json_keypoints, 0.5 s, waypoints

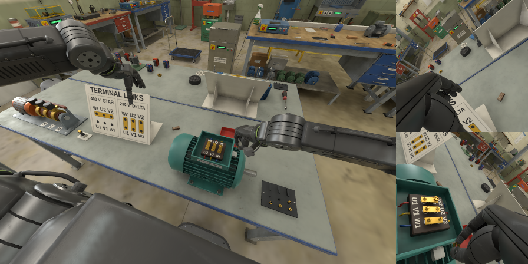R 435 -25 273, 0 -1 -100, 76 65 -1, 0, tips 13 30 104, 13 48 105, 6 37 56, -8 35 50, -18 34 45. L 443 370 404, 0 0 -100, -98 -21 0, 81, tips 13 10 103, 18 -89 104, 3 -90 105, -11 -90 102, -24 -88 86. Base. Camera 126 27 678, 61 21 -77, 33 -94 0
{"right": {"points": [435.6, -23.8, 392.7, 427.7, -31.4, 272.8, 443.2, -18.1, 272.6], "thumb": [12.8, 29.8, 104.2], "index": [13.3, 48.4, 105.5], "middle": [5.6, 37.4, 56.0], "ring": [-8.3, 35.1, 49.9], "little": [-18.4, 34.2, 45.0]}, "left": {"points": [443.3, 369.8, 523.8, 393.9, 359.3, 403.9, 492.3, 380.4, 403.8], "thumb": [12.6, 10.4, 103.3], "index": [17.7, -89.0, 104.3], "middle": [3.4, -89.5, 105.3], "ring": [-10.5, -90.1, 102.1], "little": [-23.7, -87.9, 85.7]}, "base": [0.0, 0.0, 0.000]}

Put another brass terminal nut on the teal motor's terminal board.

{"right": {"points": [448.1, 59.2, 368.6, 441.0, 52.7, 248.5, 455.4, 66.6, 248.6], "thumb": [13.5, 36.2, 102.5], "index": [14.2, 42.0, 103.5], "middle": [5.6, 36.9, 56.2], "ring": [-8.3, 35.2, 49.8], "little": [-18.2, 34.2, 44.9]}, "left": {"points": [443.4, 370.6, 523.5, 394.0, 360.0, 403.6, 492.4, 381.0, 403.4]}, "base": [0.0, 0.1, 0.000]}
